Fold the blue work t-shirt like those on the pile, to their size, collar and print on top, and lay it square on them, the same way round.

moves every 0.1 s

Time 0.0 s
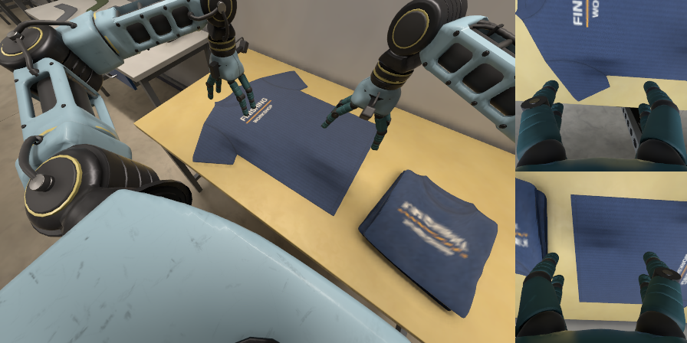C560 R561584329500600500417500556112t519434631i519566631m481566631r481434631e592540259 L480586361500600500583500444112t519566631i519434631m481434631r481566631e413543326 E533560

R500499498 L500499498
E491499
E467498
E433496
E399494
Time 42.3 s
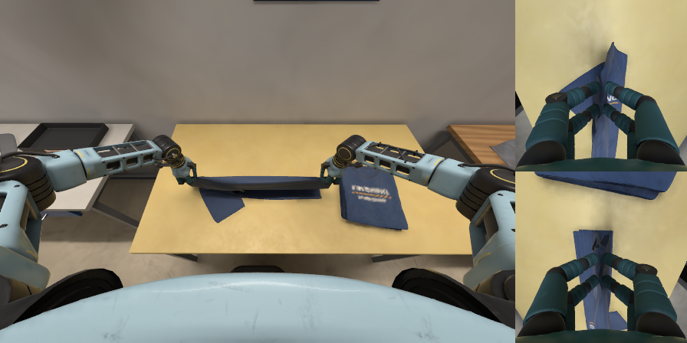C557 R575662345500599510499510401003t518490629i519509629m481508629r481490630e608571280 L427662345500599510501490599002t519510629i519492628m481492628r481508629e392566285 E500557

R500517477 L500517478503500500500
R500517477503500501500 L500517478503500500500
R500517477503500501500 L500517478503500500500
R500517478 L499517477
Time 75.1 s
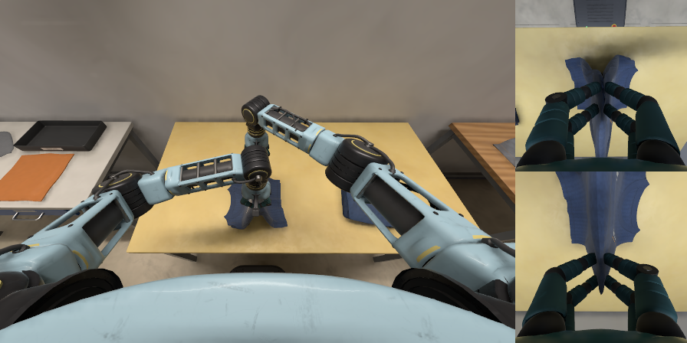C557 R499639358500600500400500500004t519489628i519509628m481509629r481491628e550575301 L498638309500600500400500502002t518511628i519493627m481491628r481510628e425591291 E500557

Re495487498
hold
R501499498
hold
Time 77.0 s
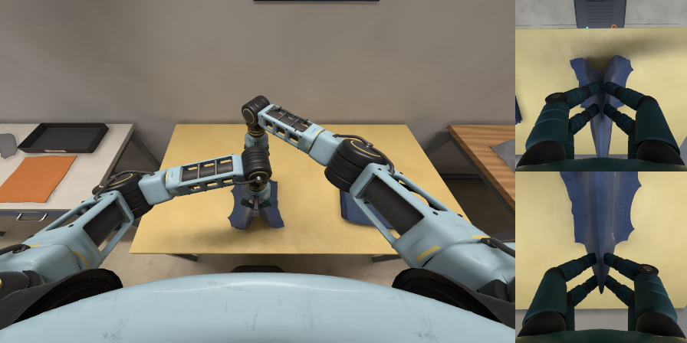C557 R499639358499600500400499501004t519489628i519509628m481509629r481491628e550575301 L499639308500600500400500503002t518511628i519493627m481491628r481510628e425591291 E500557

R501486498 L500487499
R502484498501501500500 L499486499500501500500
R503483499500502500500 L498484499500502500500
R503482498500503500500 L497483499500504500500
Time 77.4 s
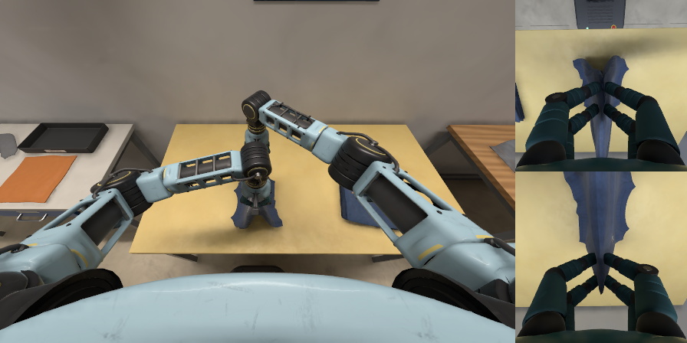C557 R499634358499600500400499502004t519489628i519509628m481509629r481491628e552574301 L498634309500600500400500503002t518511628i519493627m481491628r481510628e424589292 E500557

R504481498500504500500 L497481499500505500500
R505480498500505499500 L496480499500505500500
R506479498500506500500 L496479499500506500500
R506479498500507500500 L495479499500506501500
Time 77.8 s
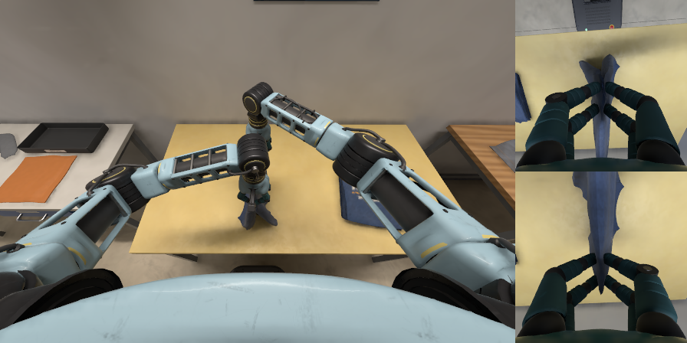C557 R501628358500600500400500507004t519489628i519509628m481509629r481491628e554572302 L497628309500600500400500509002t518511628i519493627m481491628r481510628e423587293 E500557

R507478498500508500500 L494479499500508501500
R508478498500509500500 L493478499500508500500
R508478497500509500500 L492479500500509500500
R508479497499510500500 L492479500500510500500e493486506
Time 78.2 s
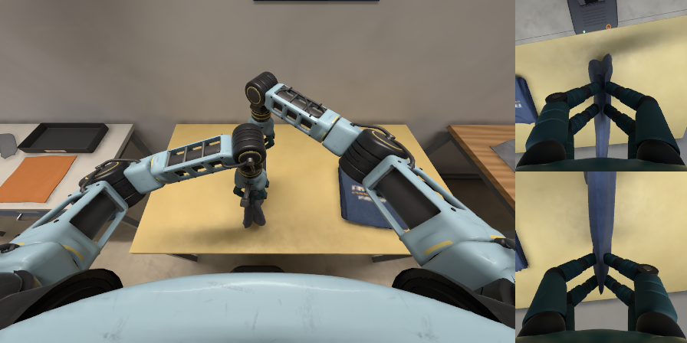C557 R503621357500600501401499516004t518489628i519509628m481509629r481491628e557570303 L495621309500600500402500518001t518511628i519493627m481491628r481510628e422584294 E500557

R509480496499510500500 L492480500500511500500e491479508
R509480496499511500500 L492480501500511500500e489474509
R510481496500512500500 L491481501500511500500e488471509
R511481496500512500500 L490482502500512501500e488471508
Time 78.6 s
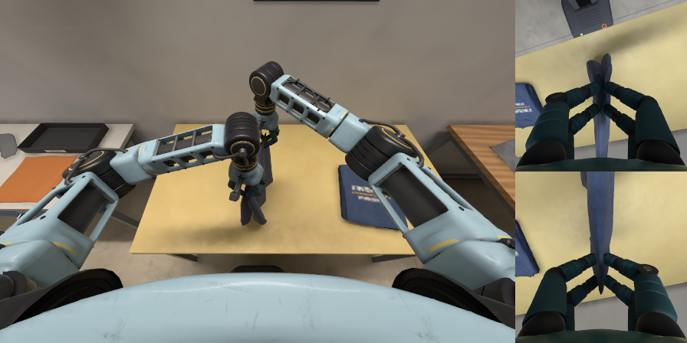C557 R506615357499600500404499528004t518489628i519509628m481509629r481491628e561569303 L492615310500600500405500530001t519511628i519493627m481491628r481510628e419577297 E500557

R511483495500513500500 L490483502500513500500e487472506
R511484494500513500500 L490484502499513500500e489476504
R510487494500513500500 L490486503499513500500
R511488493500513500500e511496500 L490488504500514500500
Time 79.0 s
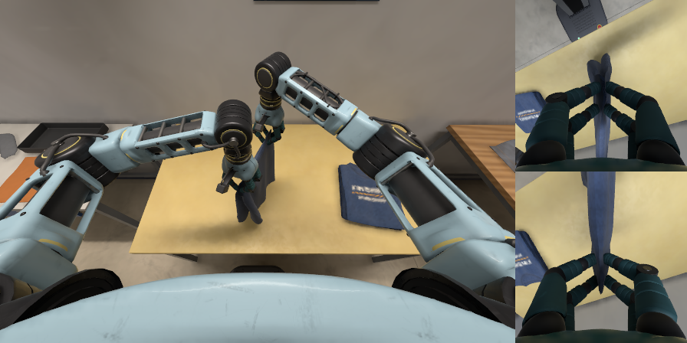C557 R509609355499600501409499542004t518489628i519509628m481509629r481491628e564568303 L489609311500600500410500543001t519510628i519493627m481491628r481510628e414568299 E500557

R511491494500514500500 L489490506500514501500e490489499
R511492495500515500500 L490492507500514501500e491484500
R511495496500515501500 L490495509501514501500e492484500
R511497498500515501500 L490497512501515501500
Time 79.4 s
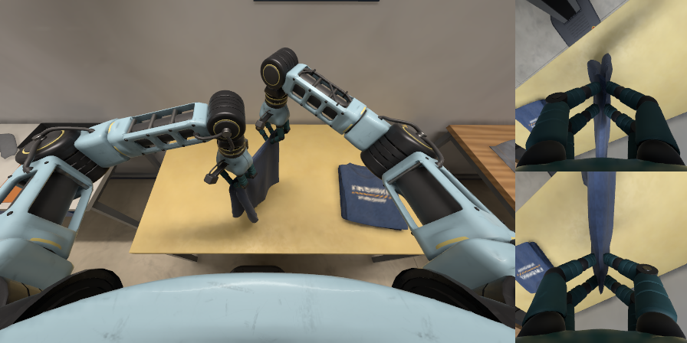C557 R512607354499600501417499556004t518489628i519509628m481509629r481491628e568568303 L485607313500600500418500557001t519510628i519493627m481491628r481510628e411564298 E500557

R511498500501515502500 L490498515502515502500
R511499502501515502500 L491499518502515502500
R511499503502515503500 L491499521503515503500
R511499504503515503500t501524486 L492499523503515503500
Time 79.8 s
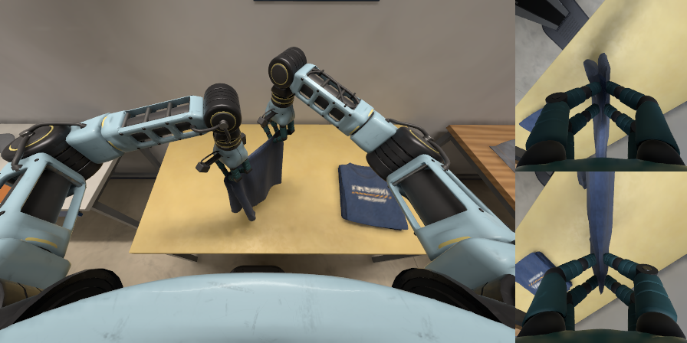C557 R516607355497600502428496569004t518489628i519509628m481509629r481492628e572569302 L482607319498600502429497570001t519510628i519493627m481491628r481510628e410562298 E500557

R510499506503515503500 L492499525503515503500
R509500507504515503500 L493499526504515503500
R508499509504515503500 L493499528505515503500
R508499509505515503500 L493499529505515503500
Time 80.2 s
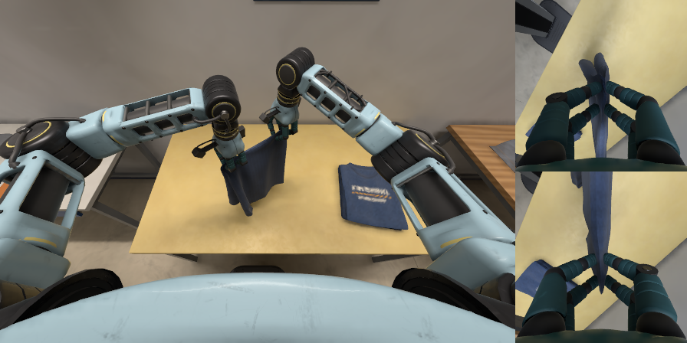C557 R518607357495600506439492579003t518489628i519509628m481509629r481492628e574570301 L480607327495600506441493580001t519510628i519494627m481491628r481510629e411560299 E500557

R508499511505515503500 L494499531505515503500
R507499511505515503500 L494499532506515503500r500464474
R507499512506514503500 L495499533507514503500
R506499513506514503500 L496499534507514503500
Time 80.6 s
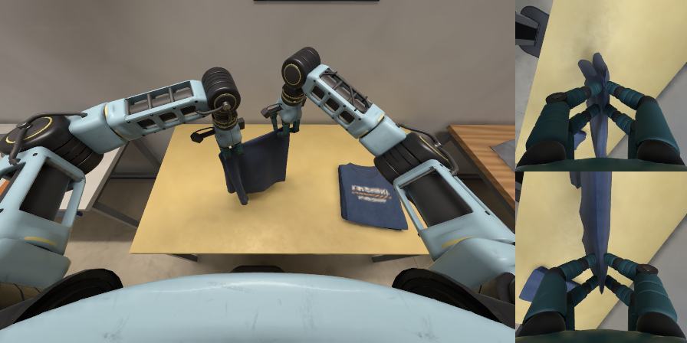C557 R521607362493599513456485588003t518489628i519509628m481509629r481492628e576571300 L477607340493599513457486589001t519510628i519494627m481492628r481510629e412559300 E500557

R506499513507514503500 L496499534507513503500r500464473
R505499514507514503500 L497499535507513503500
R505499514507513502500 L497499535507513502500
R504499515507512502500 L498499535507513502500
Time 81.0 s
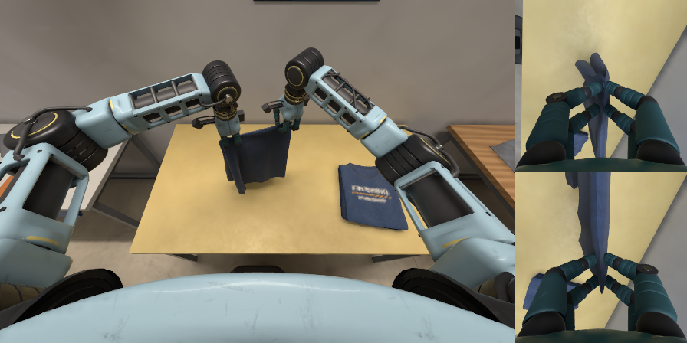C557 R523607367493597522470477593003t518489628i519509628m481509629r481492628e577572300 L476607352493598520472478593000t519510628i519494627m481492628r481510629e415557301 E500557

R503499515507512502500 L498499535508512502500
R503499515507511502500 L498499534508511501500
R503499516507511502500 L498499533508510501500
R502499516507510501500m500464473 L499499532508510501500
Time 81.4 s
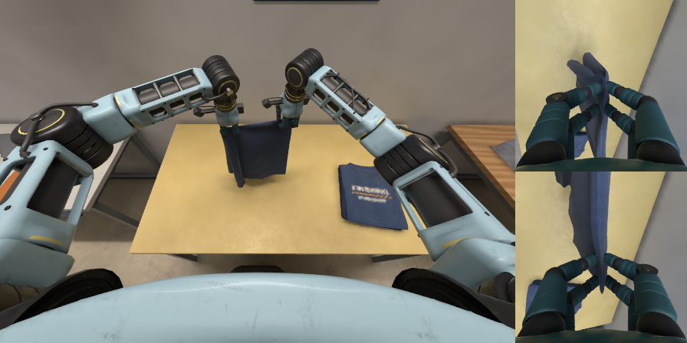C557 R524607373494595530483470594003t518490628i519509628m481509629r481492628e576572300 L476607364494596528484471594000t519510628i519494627m481492628r481510629e417557302 E500557

R501499516507509501500 L499499531508509501500i500532476
R501499515507509501500 L500499530507509500500
R502499515506508501500 L500499528507508500500
R502499514506507500500i500466475 L500499527507507500500
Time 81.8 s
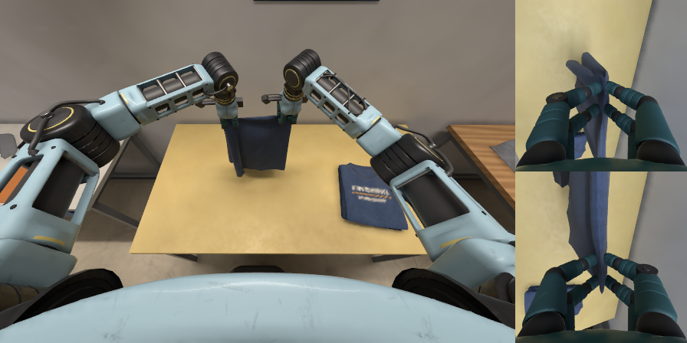C557 R525607379497593537493463593003t518490628i519509628m481509629r481492628e574572300 L476607375497593536494464593000t519511628i519494627m481492628r481510629e420556303 E500557

R501499514506506500500 L500499525507506500500
R500499513506506500500 L500499523506505500500
R501499513506505500500 L500499520506505500500
R501499512505504500500t501524486 L500499518505504500500
